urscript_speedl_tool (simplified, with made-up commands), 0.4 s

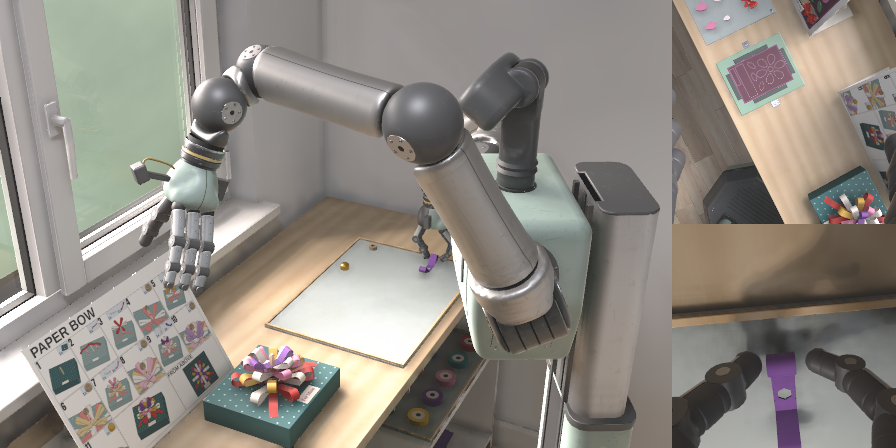R 255 1137 2073, 5 100 -3, 88 -5 -47, 28, tips 0 -24 145, 23 102 130, 0 22 146, -23 101 131. L -250 617 1121, -37 90 -23, -52 0 85, 126, tips 0 76 145, 23 -74 147, 0 -74 147, -23 -74 147. Base. Camera 1167, 0 45 89, 100 1 0

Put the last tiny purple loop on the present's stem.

right: speedl(in_tool([0.000, 0.000, 0.000, 0.00, 0.00, 0.00]), a=5)
right: rq_move(220)
right: set_thumb([0.000, 0.016, 0.000])
right: set_index([0.000, 0.000, 0.000])
right: set_middle([0.000, -0.014, 0.000])
right: set_ring([0.000, 0.000, 0.000])
left: speedl(in_tool([0.000, 0.000, 0.000, 0.00, 0.00, 0.00]), a=5)
left: rq_move(0)
left: set_thumb([0.000, 0.000, 0.000])
left: set_index([0.000, 0.000, 0.000])
left: set_middle([0.000, 0.000, 0.000])
left: set_ring([0.000, 0.000, 0.000])
set_base([0.000, 0.000, 0.000])
